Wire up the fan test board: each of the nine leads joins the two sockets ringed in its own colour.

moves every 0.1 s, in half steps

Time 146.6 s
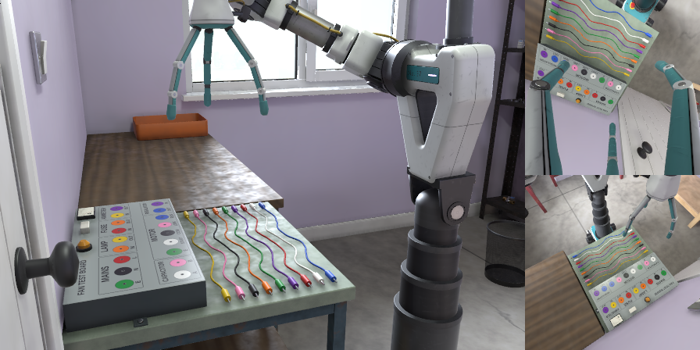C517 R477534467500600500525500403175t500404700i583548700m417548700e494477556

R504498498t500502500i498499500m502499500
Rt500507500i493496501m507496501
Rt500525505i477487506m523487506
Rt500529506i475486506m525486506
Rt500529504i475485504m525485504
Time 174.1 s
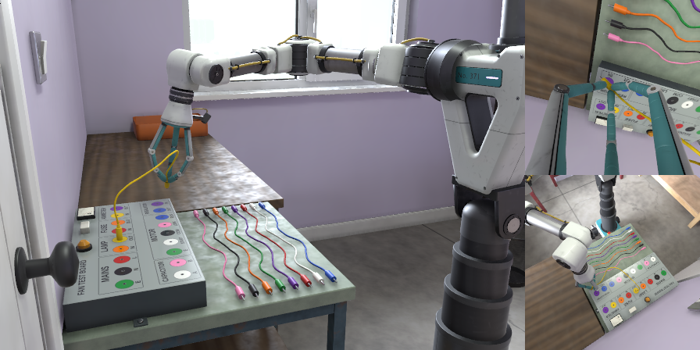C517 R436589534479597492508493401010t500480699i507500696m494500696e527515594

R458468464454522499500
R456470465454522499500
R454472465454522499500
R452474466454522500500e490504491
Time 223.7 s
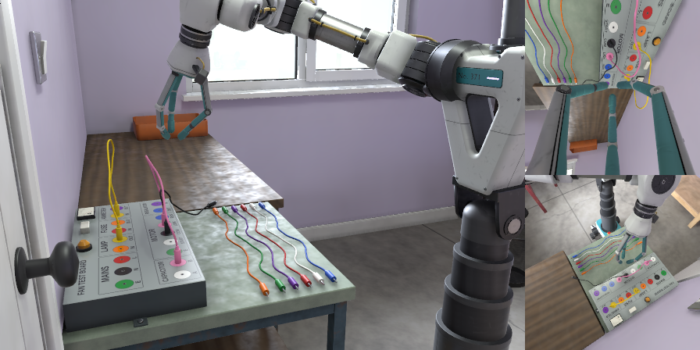C517 R451551494470592526405468503021t500484699i514508700m485508700e512485558

R511420611507476457500e528482549
R514444623510476458500e532476547
R516462631510476458500e537468545
R517478632510474458500e534474542
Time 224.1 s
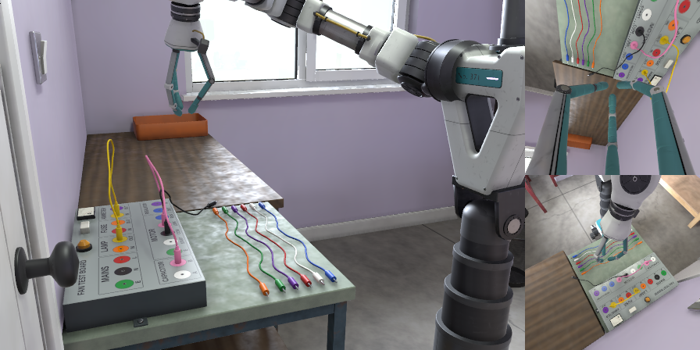C517 R454541516491595528401494488021t500484699i514508700m485508700e518481566

R516492635510474458500e526496543
R515508633510474458500e521502539
R514526631510476458500e514510533
R516544626510476458500e508518529
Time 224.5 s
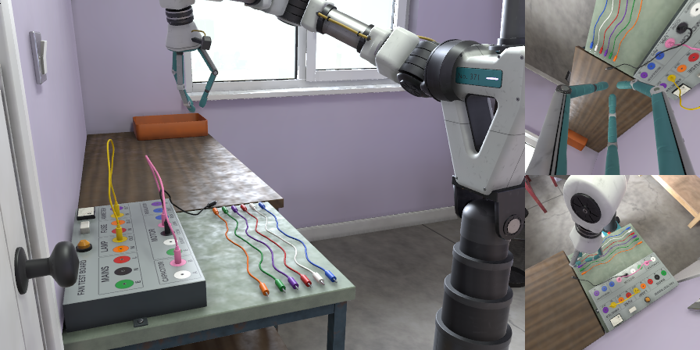C517 R457542538508594532405517474021t500484699i514508700m485508700e522480573

R515560618511476460500
R513582604510474458500
R510600587510474458500
R507618567510474458500e466560487
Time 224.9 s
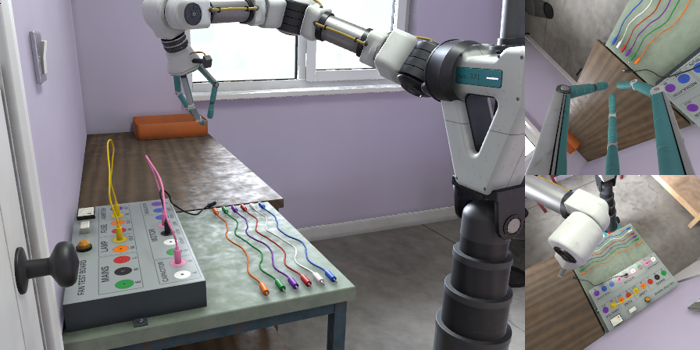C517 R460555555524589539416540463021t500484699i514508700m485508700e521486576

R506628548511474460500e459560472
R505634531511476460500e452566456
R502638519511474460500e448570442
R500642511509476461500e443580429
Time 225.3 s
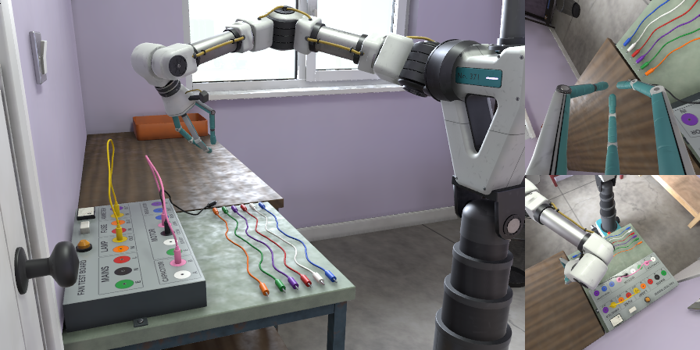C517 R461576561538579548433559455021t500484699i514508700m485508700e514496571

R501642506508474459500
R501644502508474459500
R502640499507476462500
R503624497506482473500
